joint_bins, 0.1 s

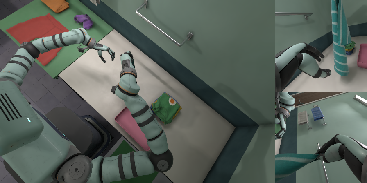R joints 90 65 -50 117 74 -59 38, 546 -61 438, 64 15 -75, 40 77 49, 0, tips 9 37 104, 18 36 103, 3 42 106. L joints 53 52 -33 95 117 -58 16, 548 103 227, -16 -60 -79, -76 58 -29, 36, tips 12 -15 105, 18 -64 106, 3 -64 106. Torso joints 225. Base. Camera 266 -272 1037, 29 13 -95, 65 -75 10

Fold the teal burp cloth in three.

126 130 129 124 138 138 109 0 128 128 128 128 128 128 128 128 128 128 126 129 125 132 127 127 116 128 128 128 128 128 128 128 128 128 128 128 128 128
